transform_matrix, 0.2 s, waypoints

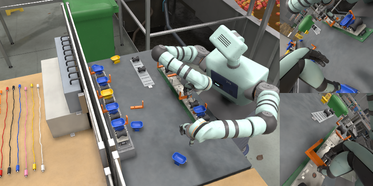R 340 -97 918, 0 -1 -100, -30 -95 1, 9, tips 13 29 104, 18 50 105, 3 50 105. L 606 148 992, 0 0 -100, 33 94 0, 53, tips 13 -6 104, 18 -72 105, 3 -72 105. Base. Camera 1178 563 1904, -44 -59 -68, -79 61 -2
right matrix: 0.953 -0.303 -0.002 0.340 -0.303 -0.953 -0.010 -0.097 0.002 0.010 -1.000 0.918; gripper: 0.009; thumb: 0.013 0.029 0.104; index: 0.018 0.050 0.105; middle: 0.003 0.050 0.105
left matrix: -0.943 0.331 -0.002 0.606 0.331 0.943 0.000 0.148 0.002 0.000 -1.000 0.992; gripper: 0.053; thumb: 0.013 -0.006 0.104; index: 0.018 -0.072 0.105; middle: 0.003 -0.072 0.105
base: 0.000 0.000 0.000

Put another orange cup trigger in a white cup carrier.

right matrix: 0.964 -0.264 -0.026 0.338 -0.265 -0.963 -0.045 -0.097 -0.013 0.050 -0.999 0.915; gripper: 0.000; thumb: 0.015 0.045 0.098; index: 0.017 0.039 0.101; middle: 0.003 0.043 0.102
left matrix: -0.944 0.331 -0.002 0.606 0.331 0.944 0.002 0.148 0.002 0.001 -1.000 0.992; index: 0.018 -0.073 0.105; middle: 0.003 -0.073 0.105
